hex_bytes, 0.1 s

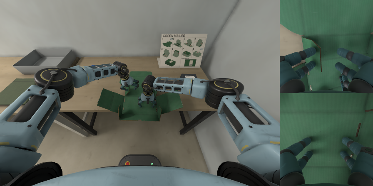R 50 588 355, 0 100 0, 100 0 -1, 69, tips 19 -42 129, 19 43 129, -19 43 129, -19 -43 129. L -63 552 475, 25 96 12, 97 -24 -5, 40, tips 19 28 112, 19 -28 112, -19 -32 116, -19 28 112. Base. Head 0 52. Camera 603, 0 79 61, 100 0 0

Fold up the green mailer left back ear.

80080080080080080061480080080080080080080080080080080080080179475E7FC79E7DFA4B8008008008008008008008287E9800800800800800800800800
